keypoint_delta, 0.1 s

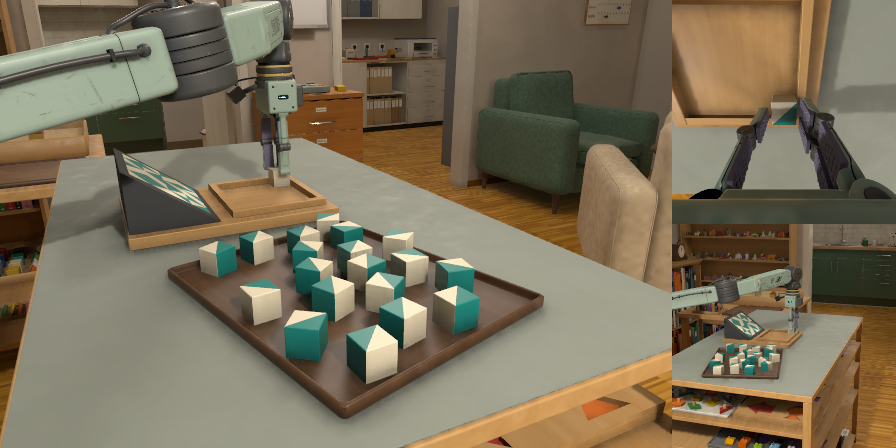R -108 208 957, 0 100 0, -41 0 91, 40. Base. Camera 272, -1 33 94, 100 2 0

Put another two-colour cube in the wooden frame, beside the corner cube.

R501477496499500499503500500 B500500500
